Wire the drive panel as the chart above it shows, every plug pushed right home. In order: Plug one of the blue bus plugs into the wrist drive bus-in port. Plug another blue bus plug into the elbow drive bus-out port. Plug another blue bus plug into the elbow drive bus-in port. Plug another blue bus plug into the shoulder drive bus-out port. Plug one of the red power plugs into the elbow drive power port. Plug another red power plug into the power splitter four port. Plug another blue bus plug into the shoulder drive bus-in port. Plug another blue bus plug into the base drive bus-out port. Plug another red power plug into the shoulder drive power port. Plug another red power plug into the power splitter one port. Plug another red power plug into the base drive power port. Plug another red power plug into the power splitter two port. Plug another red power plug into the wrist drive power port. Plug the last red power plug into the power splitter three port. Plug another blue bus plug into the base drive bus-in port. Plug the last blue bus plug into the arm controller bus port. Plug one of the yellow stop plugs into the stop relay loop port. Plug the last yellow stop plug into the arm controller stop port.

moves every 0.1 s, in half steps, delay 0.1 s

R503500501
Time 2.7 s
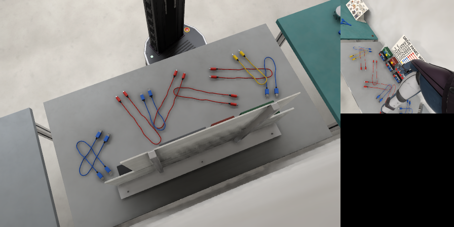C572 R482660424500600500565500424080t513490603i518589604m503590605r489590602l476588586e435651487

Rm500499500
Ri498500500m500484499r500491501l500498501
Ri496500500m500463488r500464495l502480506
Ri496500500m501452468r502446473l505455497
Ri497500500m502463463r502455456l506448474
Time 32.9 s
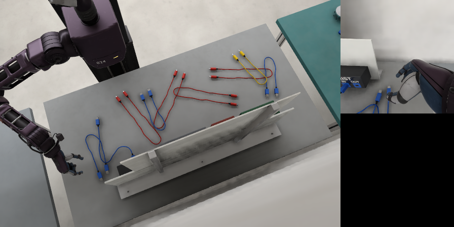C572 R407766285562578503505500400027t513512604i513567605m506536562r492533555l482533550e328722350

R504498503500486500500
R503498505500480500500
R503496510500476500500
R504496516500474500500
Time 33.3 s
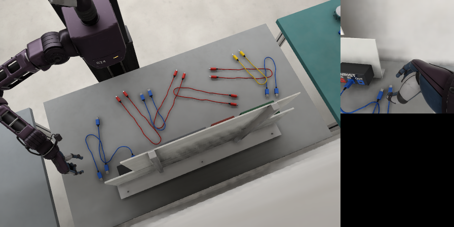C572 R407766285562578509515500401027t513512604i513567605m506536562r492533555l482533550e328721350

R505494522500472500500
R506492529500470500500
R507488537500466500500
R511486548500462500500
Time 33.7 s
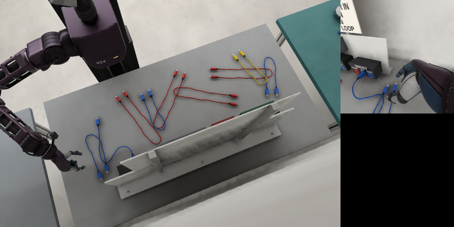C572 R407765290559578521534500406027t513512604i513567605m506536562r492533555l482533550e327718349

R513482561500456500500
R516480579500448500500
R517478595500440500500
R518478601502436499500
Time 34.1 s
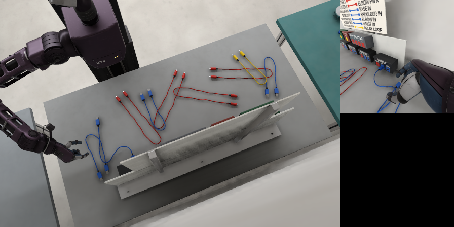C572 R410761306547578540565500424027t513512604i513567605m506536562r492533555l482533550e326714350

R517480595502438499500
R514490571502450499500
R508500547500464500500
R506502524500480500500
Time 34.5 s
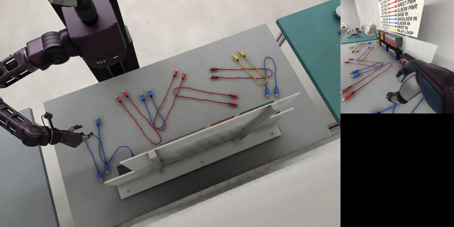C572 R412759321531578554587499451027t513512604i513567605m506536562r492533555l482533550e327717350

hold
R504500503
hold
hold
hold
